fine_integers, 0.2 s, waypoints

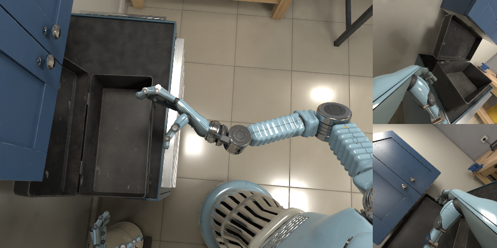R 551 73 269, 19 98 0, 98 -19 3, 108, tips 16 9 119, 25 170 118, 7 170 118, -11 171 113, -28 166 93. L 386 345 122, 17 -88 -45, -89 -33 32, 108, tips 16 -23 126, 25 -155 127, 6 -155 127, -11 -156 122, -28 -156 103. Camera 356 117 1111, 15 -13 -98, -65 -76 0
55139,7348,26894,-13379,-11370,-13697,10800,1649,901,11902,2455,17029,11809,652,17021,11761,-1147,17070,11286,-2778,16561,9261,38634,34451,12184,18786,-10467,8569,10800,1609,-2278,12632,2508,-15475,12738,650,-15513,12729,-1138,-15589,12242,-2796,-15574,10309

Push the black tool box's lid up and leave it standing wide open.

55111,7326,26911,-13363,-11372,-13698,10800,1635,878,11888,2490,16956,11836,650,17039,11754,-1153,17087,11277,-2823,16721,9147,42942,36116,11243,18877,-10447,8611,10800,1608,-2279,12632,2502,-15480,12731,651,-15508,12731,-1139,-15588,12242,-2798,-15572,10312
